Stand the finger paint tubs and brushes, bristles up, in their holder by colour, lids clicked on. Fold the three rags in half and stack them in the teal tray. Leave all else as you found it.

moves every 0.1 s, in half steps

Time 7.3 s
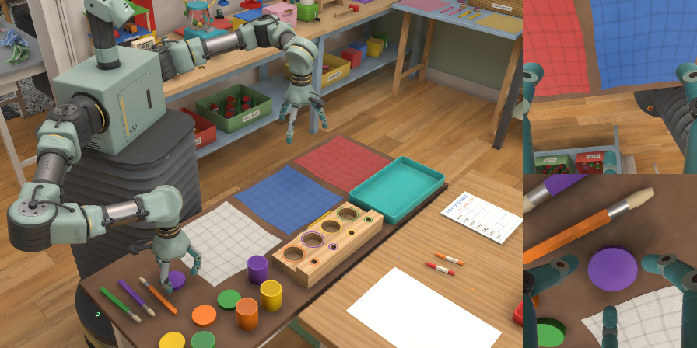C536 R442747478500600500522500598075t500454647i540523647m460523647e381672446 L527703592500600500460500408142t500582647i571459647m429459647e503650658

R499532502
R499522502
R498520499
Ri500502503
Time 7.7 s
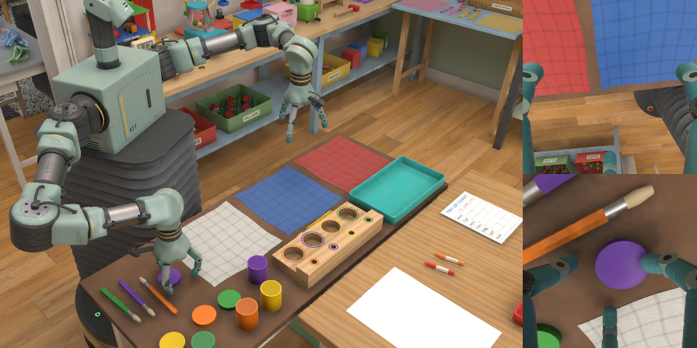C536 R442748479498600502522499598075t500454647i540521644m460523647e381673446 L527703592500600500460500408142t500582647i571459647m429459647e503650658

Ri500503504
Ri500503504
R497514497i500504505
R497508497
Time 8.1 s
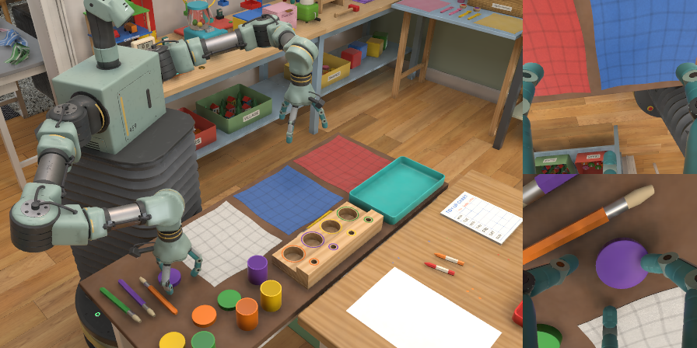C536 R442748479498600502522498598075t500454647i540521645m460523647e382673447 L527703592500600500460500408142t500582647i571459647m429459647e503651658

R497498497i500505505
R496492499
R496484502
R492484506
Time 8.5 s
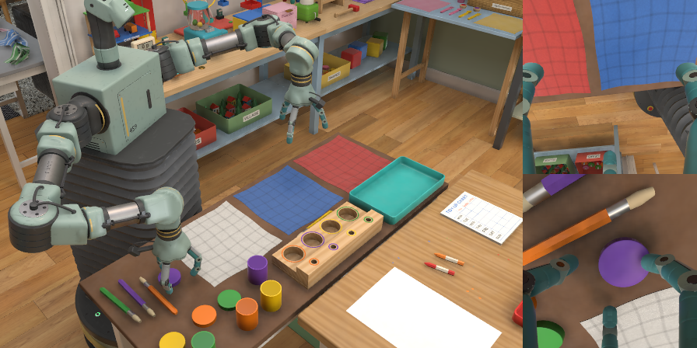C536 R442746478499600501522499598076t500454647i540525649m460523647e381673446 L527703592500600500460500408142t500582647i571459647m429459647e503651658

R488484511i501503500
R483488514i500498498
R478492516
R478494516i500498498
